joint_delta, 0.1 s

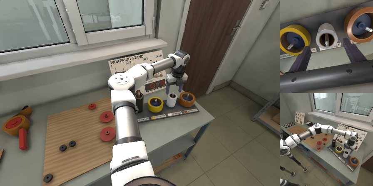R joints -29 95 93 72 84 88 114, 860 -76 148, 1 -1 -100, 41 -91 2, 74. Torso joints 581. Base. Camera 252 17 659, 72 15 -67, 20 -98 0

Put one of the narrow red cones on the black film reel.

R476517487532487514491495 B500500500
